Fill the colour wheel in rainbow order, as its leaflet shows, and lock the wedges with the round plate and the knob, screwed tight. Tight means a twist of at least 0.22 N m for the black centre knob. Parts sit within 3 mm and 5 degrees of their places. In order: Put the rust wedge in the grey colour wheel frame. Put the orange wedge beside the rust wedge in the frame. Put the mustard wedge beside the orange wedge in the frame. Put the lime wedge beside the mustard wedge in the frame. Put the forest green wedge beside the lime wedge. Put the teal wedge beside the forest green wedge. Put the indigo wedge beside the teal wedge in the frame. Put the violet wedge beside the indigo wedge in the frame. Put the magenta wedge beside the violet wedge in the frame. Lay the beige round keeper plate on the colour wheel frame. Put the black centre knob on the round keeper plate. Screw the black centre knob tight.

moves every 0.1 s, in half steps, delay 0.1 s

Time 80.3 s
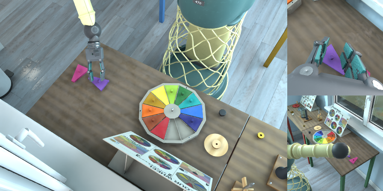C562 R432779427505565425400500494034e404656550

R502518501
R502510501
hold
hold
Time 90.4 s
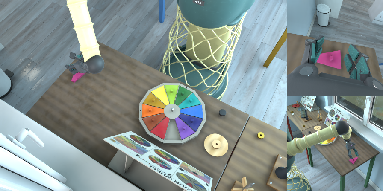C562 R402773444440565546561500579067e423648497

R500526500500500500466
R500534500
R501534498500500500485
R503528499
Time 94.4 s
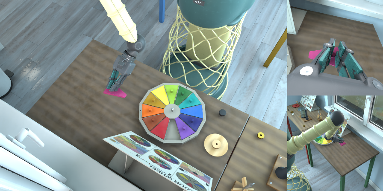C562 R455765405452562437421502562013e435633491

R544500469498462499500
R544500469500462500500
R543498466499462502500
R543498466497462501500
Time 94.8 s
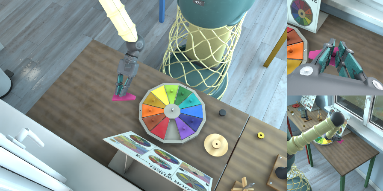C562 R465765398471561426407501537013e434634492

R545500467497462501500
R544500469499462502500e488514503
R542500468499462502500e490514502
R545498467499462502500
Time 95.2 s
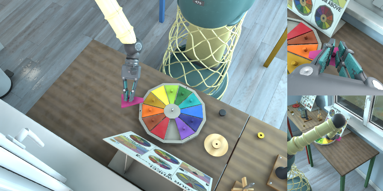C562 R476766390495560420400499506013e431637492

R542498468499464502500
R542498468499462502500
R542500468498462499500
R543500466498462499500
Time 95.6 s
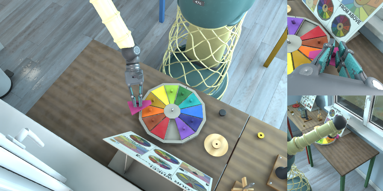C562 R485765384514560421402498481013e429641492

R542498468499462502500
R542500468499462502500
R543498466497464501500
R543498466497464501500
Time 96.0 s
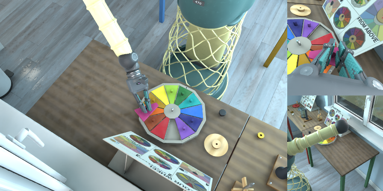C562 R495766377535560428411496454013e425649492

R542500468499462502500
R544500469499462502500
R542500468499464502500
R540500467499464502500
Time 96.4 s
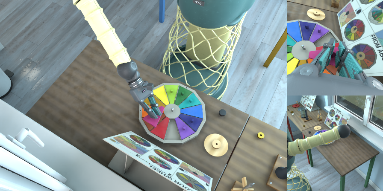C562 R505766370552561440428494431013e422662489

R542500468499462502500e495576476
R544500469497462503500e502574470
R544500469497464503500e515562461
R544502469499464502500e524556454
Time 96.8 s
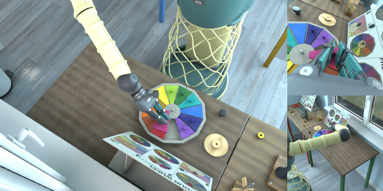C562 R515766362567562459454492412013e423679481

R543506470499466502500e529552452
R540516473499468502500e534548451
R534526477498472504500e536546452
R522532483499484502500e525538467
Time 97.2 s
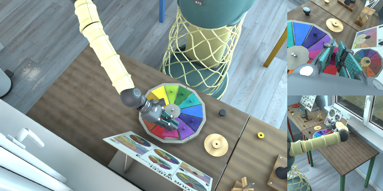C562 R523768357574563475474491404013e428688473

R512528492499492502500e515526480
R505518498
hold
R502500501
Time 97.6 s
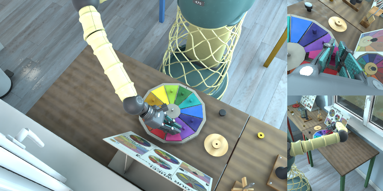C562 R525773355574563479480491402013e432694468

hold
hold
R497500501
R497500501
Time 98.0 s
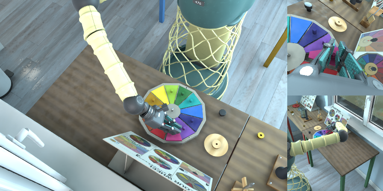C562 R525773355574564479480490402013e432694468

R497500503
hold
hold
hold
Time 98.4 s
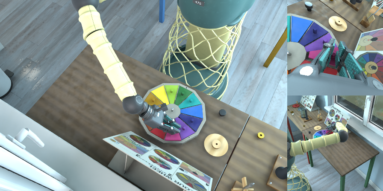C562 R525773356574563479480490402013e431694468

R501508503
R500518504500498500500
R500520504
R501516503
R500510504
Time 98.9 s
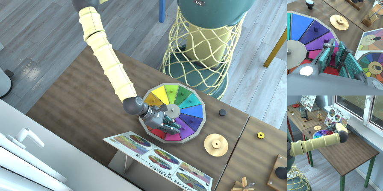C562 R525776357575563480481491402013e431696468

R501504507
R501500509
R500500511
R502502505504500500500
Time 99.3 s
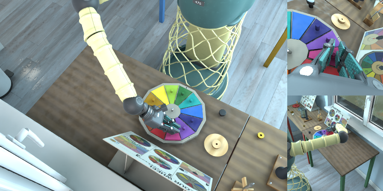C562 R525778358574563479481490402013e430696469

R502506501512500498500
R503510499515500500500
R503510499513500501500
hold
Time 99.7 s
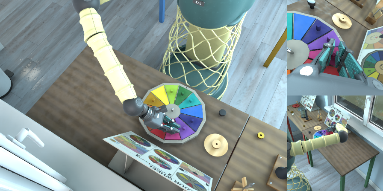C562 R525779358575564483481497402013e432695467

R501504503503500499500
hold
hold
R501502503502500501518
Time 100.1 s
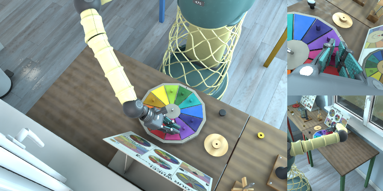C562 R525779358575565485481499402013e433695466

hold
hold
hold
R500490500
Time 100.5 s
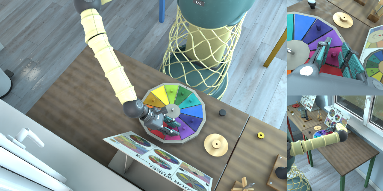C562 R525780358575565486481500402031e433695466

R501474498e496492505
R518460494500506500505
R545454486498516499500
R572462478498526499509
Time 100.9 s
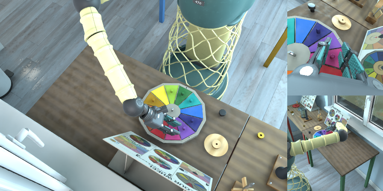C562 R527774357574565483478500403034e434690465

R590478473501532498500
R595494471501536498520
R595502471498536499500e570438452
R597504472498536499519e588432446
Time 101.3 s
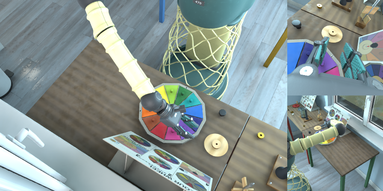C562 R544770352570564468458500409052e442680459

R597504472498536499500e609422442
R590508473500534500509
R584516477500532500500
R562522483497526501500
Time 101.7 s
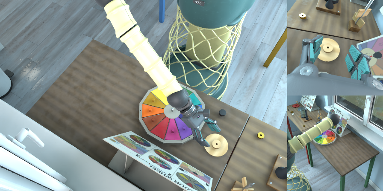C562 R564771346559564451436500423079e464666447

R535524489497516501500
R516518494
R507508499500502500500
hold
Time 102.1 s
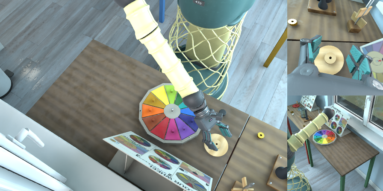C562 R573776343552563443427500432079e480661441

hold
hold
R497512501500500500491
R497526503500500500480
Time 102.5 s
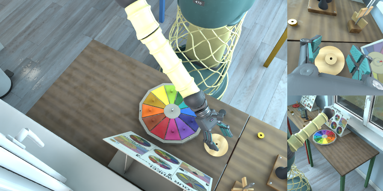C562 R573776343552563443426499432079e480661440

R497534501
R497536501500500500496
R499532502
R500520500
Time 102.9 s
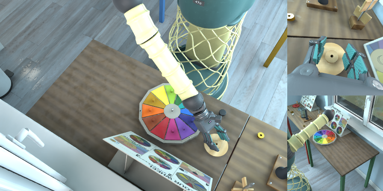C562 R573784343552563443427500432056e479668439

R500510500
hold
hold
R500498500500500500460
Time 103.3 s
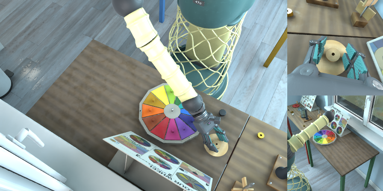C562 R573786343552563443426499432056e479669439

R500498500500500500460
R500500500500500500460
R500500500500500500460
R500500500500500500490
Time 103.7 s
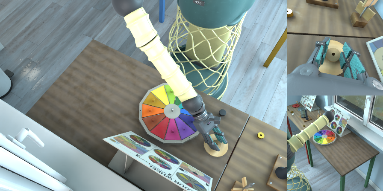C562 R573785343552563443426500432038e479669439

R502500501500500500490
R502498501499500502490
R500480500
R499458502500502500500e509456508
R490434509500504500500e510428517
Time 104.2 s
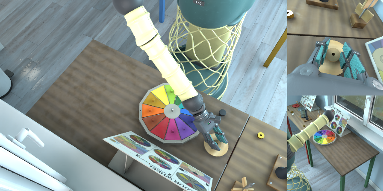C562 R572781343552563442426499433038e480664440

R476422520500510500500e507408529
R453434539500520500500
R433460556502530501500
R421482564500536500500
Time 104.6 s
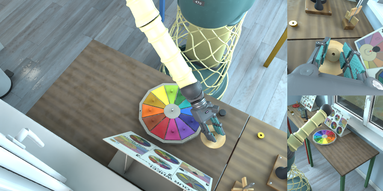C562 R563768351543563435417499444038e482644447

R417496569500538500500e513430531
R416502571502538501500e516440529
R416502571502538501500e514448528
R417502569502538501500e511456524
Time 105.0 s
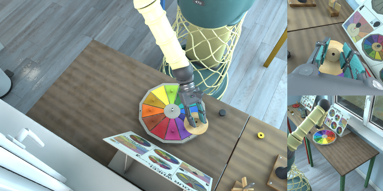C562 R546767364526563427406500466038e482633452

R415502566501538503500e507464520
R421504562499534502500e504474517
R432510558500532500500e502484512
R452512541502524501500e502494505
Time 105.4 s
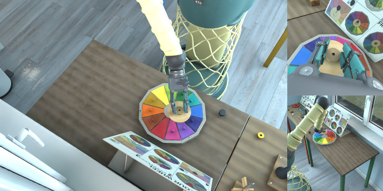C562 R529767379506563422400500492038e482626458

R470514524502514501500e503502499
R487510510e504504495
Re502502496
hold
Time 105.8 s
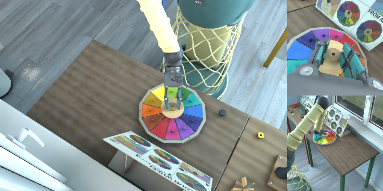C562 R523769383499563423400500501038e482625458

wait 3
R503500499
hold
R503500499
hold
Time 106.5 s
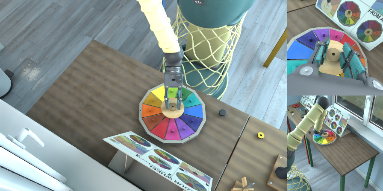C562 R524770383499563423400499501038e482625458

hold
hold
R501504503
R500508504
R500508504499500502500
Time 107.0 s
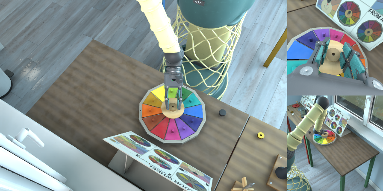C562 R524770383499563423400499501038e482626458

R499506502
R500506500
R500506500
R500506500
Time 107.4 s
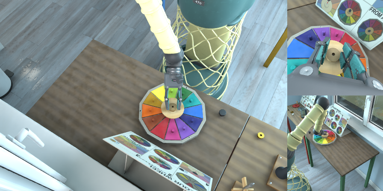C562 R524772384499563422400499501038e482627457

R500506500
hold
hold
hold
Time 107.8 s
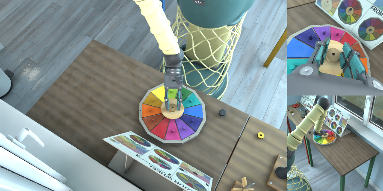C562 R524773384499563422400499501038e482628456

R502508501
R502516501
R500522500
R500522500
R500520500
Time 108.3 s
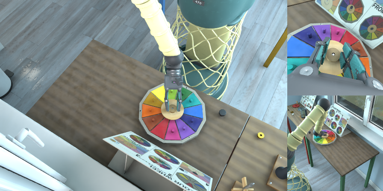C562 R524776384498563422400499501038e481631454

R500514500
R502506501
hold
hold
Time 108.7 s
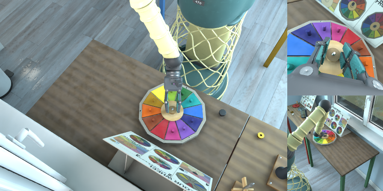C562 R524779384499563422400499501038e480634453

R502504501500500500523
hold
hold
R502504501502500501500
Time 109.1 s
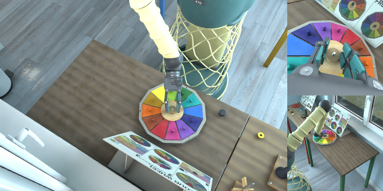C562 R524779384499563422400499501038e479635453

Re512496498
hold
hold
hold
